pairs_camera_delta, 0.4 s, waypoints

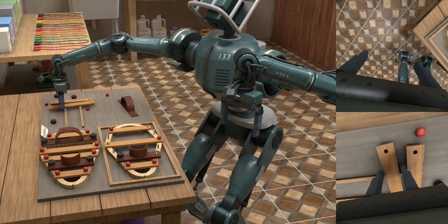R -507 -37 2080, -1 92 40, -33 -38 86, 42. L 220 43 1333, -1 91 41, -69 -30 66, 110. Base. Camera 855, 0 -91 -41

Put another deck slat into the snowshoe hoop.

R: position x=+0 y=+2 z=+1 rotation rx=+0.0 ry=+0.0 rz=+0.0 grip=-40 | L: position x=+0 y=+0 z=+0 | base forward=+0 left=+0 turn_left=+0.0
